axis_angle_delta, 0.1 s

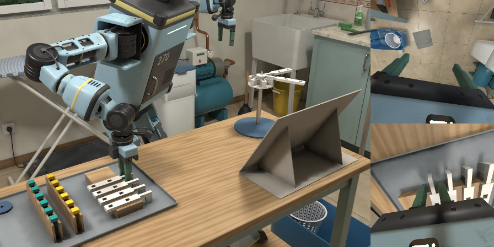R 229 -553 44, 0 -1 -100, 87 -50 1, 28. L 162 539 239, 0 0 -100, -77 64 0, 110. Base. Camera 911 -1512 770, -39 82 -42, 90 43 0

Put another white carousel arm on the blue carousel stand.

right position: 0.0 0.0 0.0; gripper: 0.0
base: 0.0 0.0 0.0
